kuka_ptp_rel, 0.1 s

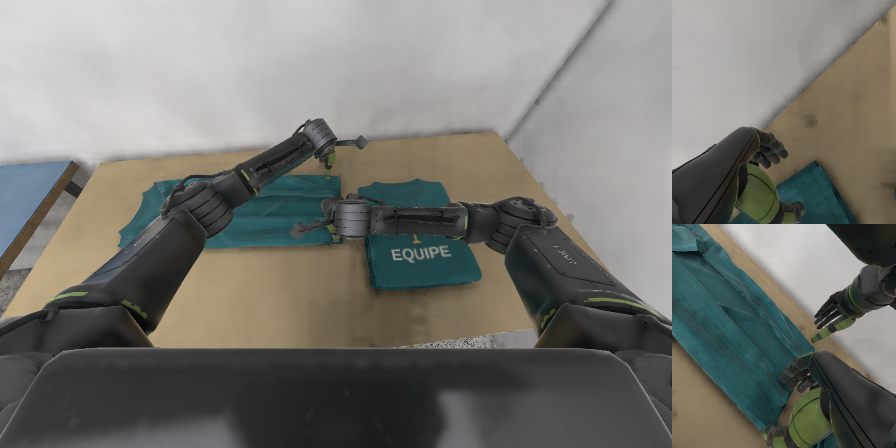R joints 61 23 -88 114 24 -83 76, 423 11 64, 3 0 -100, 96 27 3, 59, tips 15 10 124, 21 84 125, 4 84 125, -13 84 122, -28 87 109. L joints 64 8 -69 62 30 -68 53, 645 24 73, 1 1 -100, -100 1 -1, 59, tips 15 -10 125, 21 -84 125, 4 -84 125, -13 -84 121, -27 -87 109. Torso joints 441. Base. Head 0 57. Camera 94 0 596, 54 0 -84, 0 -100 0

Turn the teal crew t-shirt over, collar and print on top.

R: PTP_REL {A1 -0.47, A2 -0.19, A3 -0.28, A4 -0.66, A5 -0.59, A6 0.54, A7 0.04}
R: GRIP(58.8)
L: PTP_REL {A1 0.03, A2 -0.87, A3 0.20, A4 -1.96, A5 0.87, A6 0.35, A7 -1.05}
L: GRIP(60.1)
